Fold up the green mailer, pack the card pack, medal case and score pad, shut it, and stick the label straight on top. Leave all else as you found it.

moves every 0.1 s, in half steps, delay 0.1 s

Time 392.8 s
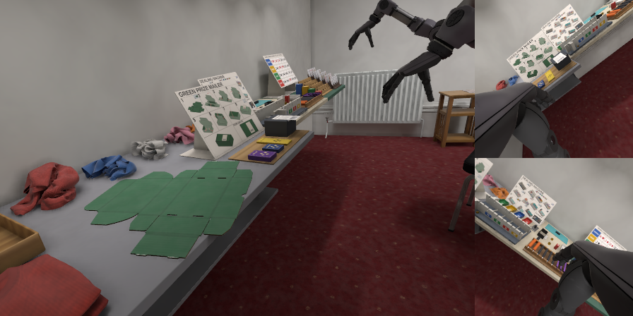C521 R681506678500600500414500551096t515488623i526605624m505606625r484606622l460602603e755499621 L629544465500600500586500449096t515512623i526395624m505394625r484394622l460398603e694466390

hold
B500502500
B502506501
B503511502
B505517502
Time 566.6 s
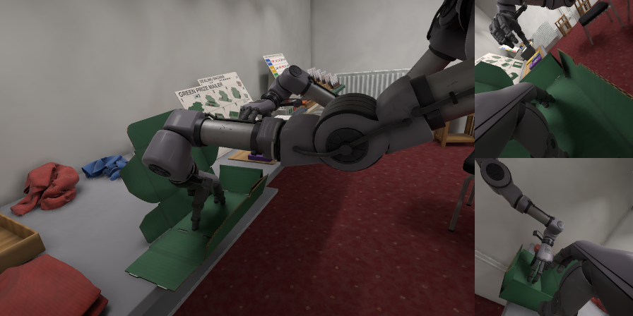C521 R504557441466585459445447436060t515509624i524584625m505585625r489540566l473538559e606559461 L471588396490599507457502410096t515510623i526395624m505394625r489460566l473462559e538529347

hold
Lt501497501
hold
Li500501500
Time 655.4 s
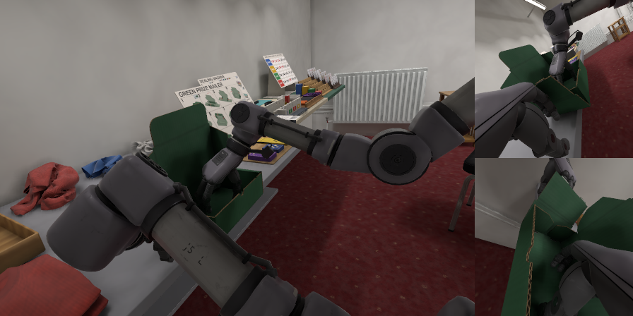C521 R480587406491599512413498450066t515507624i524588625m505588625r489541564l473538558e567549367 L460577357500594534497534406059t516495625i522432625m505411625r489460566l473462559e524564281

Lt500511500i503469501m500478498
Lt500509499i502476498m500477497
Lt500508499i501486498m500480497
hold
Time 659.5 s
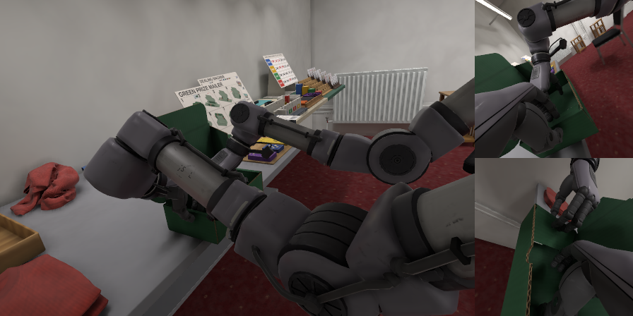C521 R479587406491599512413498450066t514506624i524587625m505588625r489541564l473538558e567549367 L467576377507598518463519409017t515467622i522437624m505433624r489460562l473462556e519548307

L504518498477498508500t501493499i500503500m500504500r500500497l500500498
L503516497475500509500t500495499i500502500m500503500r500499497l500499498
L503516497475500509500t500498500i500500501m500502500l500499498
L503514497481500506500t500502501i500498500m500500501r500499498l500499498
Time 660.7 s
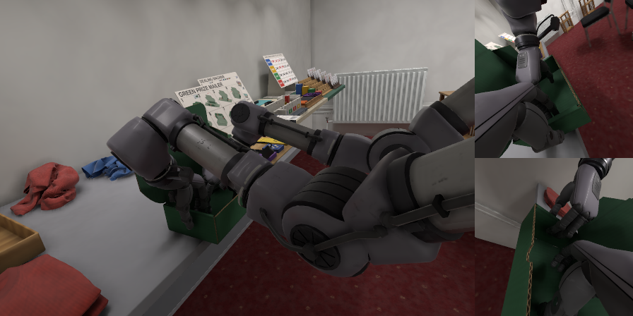C521 R480587406491599512413498450066t515507624i524588625m505588625r489541564l473538558e567549367 L467579377498600496463495407022t515468624i522432625m505431625r489460566l473463560e522543314

Lm500500501
Lt500496500m500501500
Lt501496499i500503500m500504499
Lt502479491i499512497m500512495r500499498l500500498
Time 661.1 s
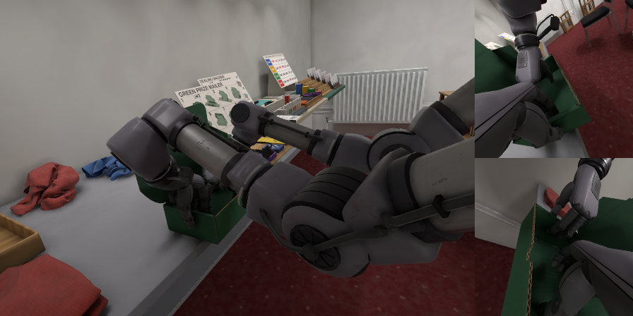C521 R480587406491599512413498450066t515507624i524588625m505588625r489541564l473538558e567549367 L467579377498600495463495407019t515465625i522432625m505430626r489460566l473463560e522543314

Lt505465481i498520493m500520491r500500497
Lt506460476i498522492m500523490r500500497l500500497
Li498520492r500500497
Lr500500497l500500498
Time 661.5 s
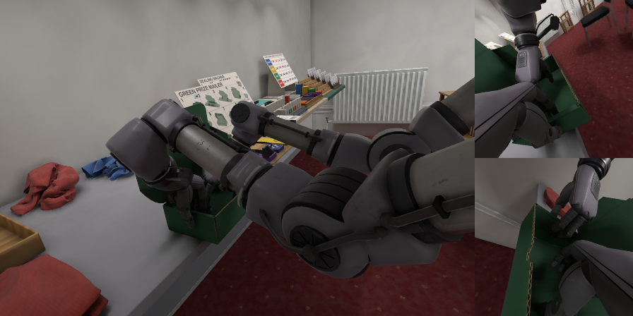C521 R480587406491599512413498450066t515507624i524588625m505588625r489541564l473538558e567549367 L467580377498600496463495407013t514462623i522435625m505432625r489460563l473463557e521543314

Lr500500497l500500498
Lr500500497l500500498
hold
Lt507465479i499515495m500516493r500499497l500499498
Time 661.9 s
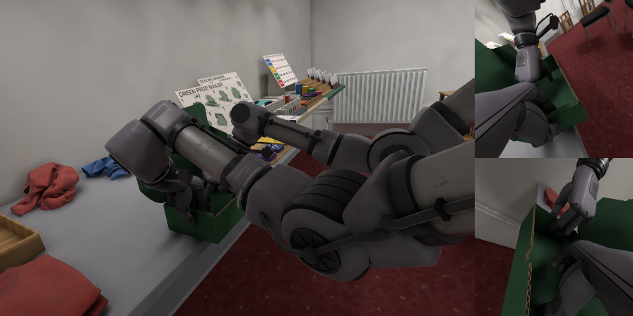C521 R480587406491599512413498450066t514506624i524587625m505588625r489541564l473538558e567549367 L466580376498600495463495407003t514457622i522441623m505438623r489460559l473463555e521543314

L503498503505500498500
L502500499516500493500
L503500497524500489500i499515494r500499499l500499498
L502500495528500490500
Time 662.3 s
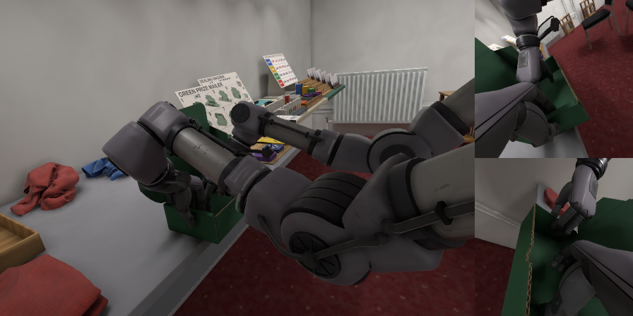C521 R480587406491599512413498451066t514506624i524587625m505588625r489541564l473538558e567549367 L466580376501600502463502407003t514457622i522440624m505438624r488459557l473462553e520546310

L502500495530500489500
L500500496529500487500
L500500496529500487500t507466479i499517493m500518491r500499499l500499499
L500500496530498489500
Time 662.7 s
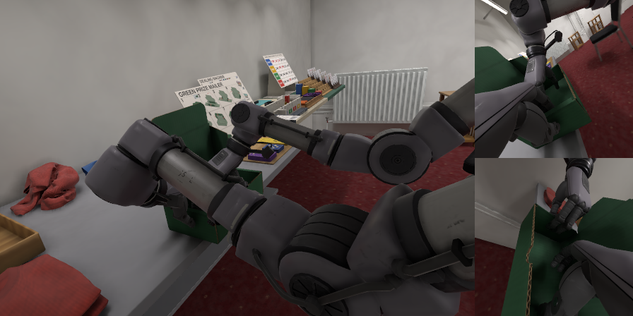C521 R480587406491599512413498451066t514506624i524587625m505588625r489541564l473538558e567549367 L466580375509597522464524410003t514456622i522439624m505437625r488458556l472461552e518551302

L502500495530498489500
L500500496532500488500t508468480i499518492m500519489
L501498497
L503496501498500501500
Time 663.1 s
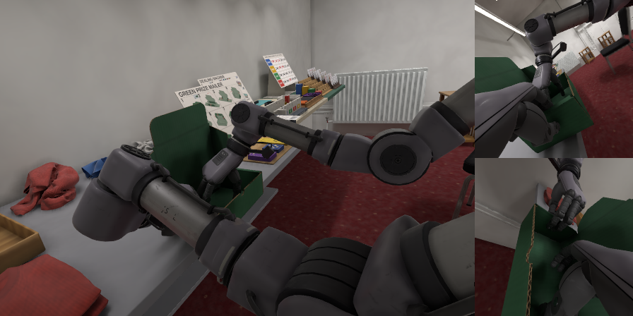C521 R480587406491599512413498451066t514506624i524587625m505588625r489541564l473538558e567549367 L466580375516590541467544417003t514455621i522438625m505436625r488457556l472460551e516554294

L504494505481500506500t507469481i498520491m500520488
L504494505474500510500
L504496505473500512500
L505496506473500512500
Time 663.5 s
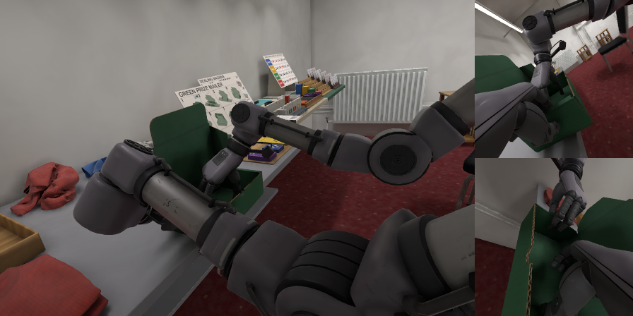C521 R480587406491599512413498450066t514506624i524587625m505588625r489541564l473538558e567549367 L466580375512595528465531412003t514455621i522439624m505436625r488457556l472460551e518551301

L504498505471500513500
L504500505470498511500
L504502505470498511500
L504502505470500511500i499517493m500518491
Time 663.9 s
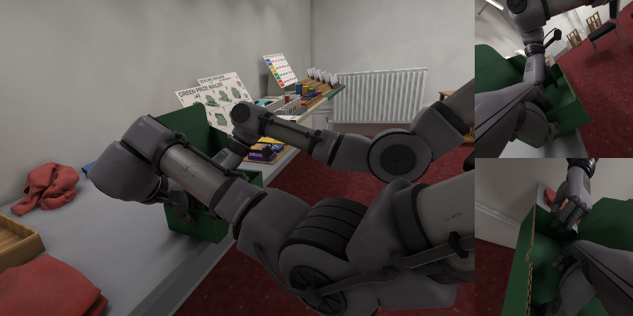C521 R480587406491599512413498451066t514506624i524587625m505588625r489541564l473538558e567549367 L466580376503600507463507407003t514457622i522440624m505438624r488457556l472460551e520546309

L503502503474500511500
hold
L502504499
Lt508466479m500516492
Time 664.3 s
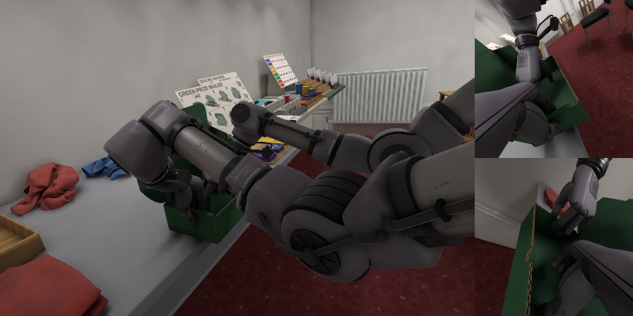C521 R480587406491599512413498451066t514506624i524587625m505588625r489541564l473538558e567549367 L466580376498600496463496407003t514458622i522440624m505438623r488457556l472460551e521544313

hold
L502506499t507471484i499513495m500513494
L502512499t505478490i499509497m500510496
L501518497t504484493i500506498m500507497
L503524497t504487495i500504499m500505499
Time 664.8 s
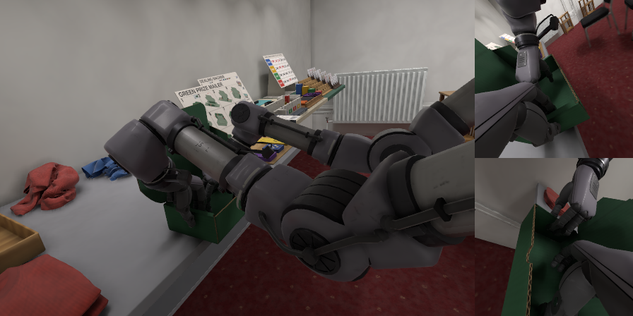C521 R480587406491599512413498451066t514506624i524587625m505588625r489541564l473538558e567549367 L466580376498600497462496407004t515459623i522440624m505438623r488457556l472460551e521544313

L503530497t503489496i500503499m500504499
L503534497t501489496i500502500m500503500
L506530493t501489496i500501499m500502499
L506530493t500490497
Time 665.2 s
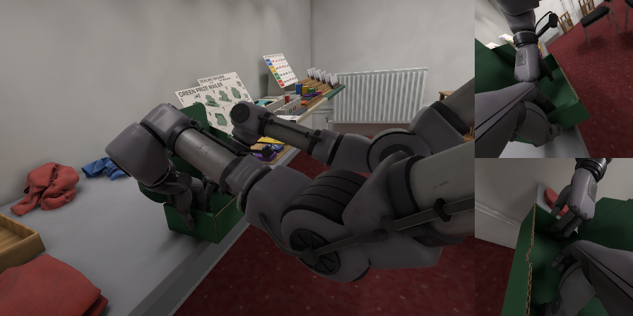C521 R480587406491599512413498450066t514506624i524587625m505588625r489541564l473538558e567549367 L466581377497600497462496407006t516460623i522440624m505439624r488457554l472460551e522544313

Li500500499m500501500
Lt500491497i500500501
hold
hold
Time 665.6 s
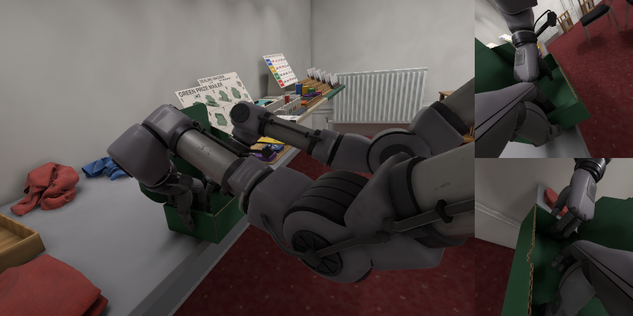C521 R480587406491599512413498450066t514506624i524587625m505588625r489541564l473538558e567549367 L466582377495600497462496407007t516461624i522440624m505438624r488457554l472460551e522544313

hold
L505524491t501492497
L505522491t500496499m500500499r500500501
L505520491t500501500m500499500r500500501
L505518491i500499500r500500501
Li500498500r500500501
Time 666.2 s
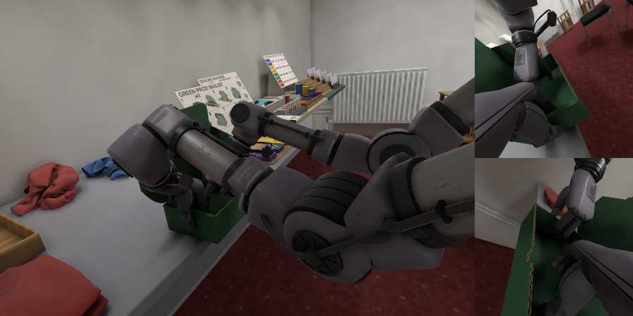C521 R480587406491599512413498450066t514506624i524587625m505588625r489541564l473538558e567549367 L466582377496600497463496407010t515463624i522440624m505438624r488457554l472460551e522544313

Lt500501500m500499500
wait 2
L504512489
L504506489t500505500i500496501m500496501r500501502l500501501
L504500489t500512500i501491501m500491501r500502507l500501504
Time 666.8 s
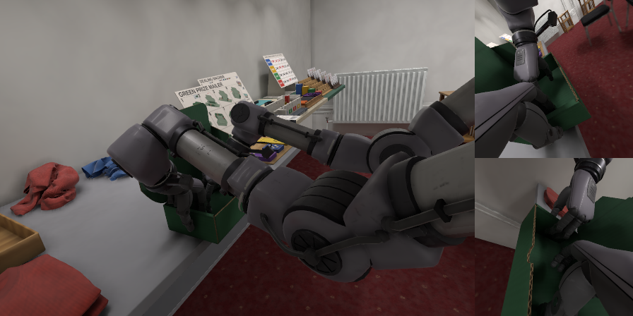C521 R480587406491599512413498450066t514506624i524587625m505588625r489541564l473538558e567549367 L466581377497600497463496407013t515465624i522437624m505436624r488457555l472460551e522544313

L505492491t500513500r501504508l501502506
L509470491m500495501r500501508l501502505
L514448492i500498500r500501506l500501504
L518438487i500499500l500500503
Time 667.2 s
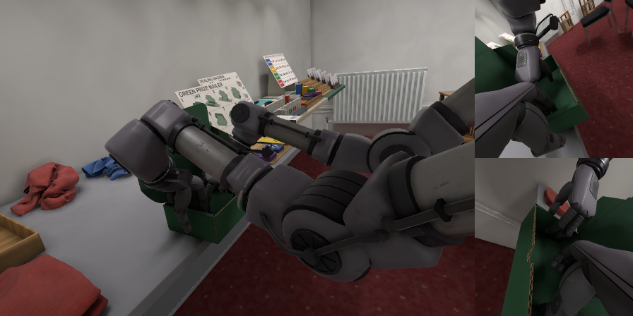C521 R480587406491599512413498450066t514506624i524587625m505588625r489541564l473538558e567549367 L467577376497600496463495407033t515477624i523429625m505428625r489460563l473463557e522544314

L516438482499498498500i500499500
L492456458503494497500
L465476432509488496500
L449490415511484495500
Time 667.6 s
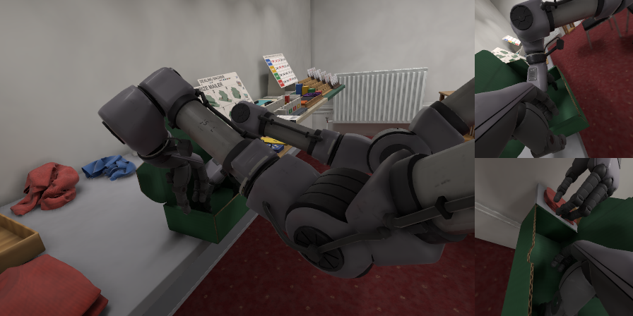C521 R480587406491599512413498450066t514507624i524588625m505588625r489541564l473538558e567549367 L467565370498600498466497406035t515478624i523428625m505428625r489460566l473462559e520546309

L449492415511484495500
L447492416511484495500
L448494418513484494500
L443498427514484496500
